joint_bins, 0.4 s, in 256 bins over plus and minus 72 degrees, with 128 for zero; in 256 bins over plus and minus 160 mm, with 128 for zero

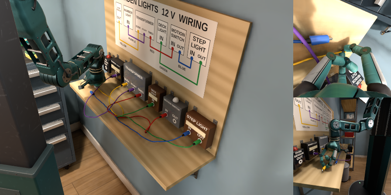R joints 11 13 80 0 -93 -41, 527 -25 15, 56 32 -77, 67 38 64, 21, tips 0 29 103, 12 7 149, -12 7 149. Torso joints 831. Base. Camera -538 -442 690, 82 11 -56, 15 -99 3

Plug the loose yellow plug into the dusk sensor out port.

115 123 144 128 118 190 11 128 128 128 128 128 128 128 128 128 128 128 128 128
